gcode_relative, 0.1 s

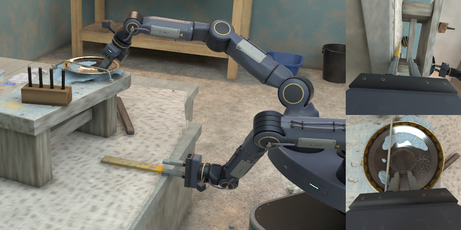R 576 -699 289, 36 -42 -83, -77 -64 0, 22. L 484 -339 27, 73 -68 0, 0 0 100, 26. Camera 1256 1070 878, -45 -81 -38, -88 47 4

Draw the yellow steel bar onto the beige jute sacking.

T1 G91 G1 X0.0 Y0.0 Z0.0 A0.0 B0.0 C0.0 S21.9
T2 G91 G1 X5.2 Y-5.5 Z-0.1 A0.0 B0.0 C0.0 S25.9
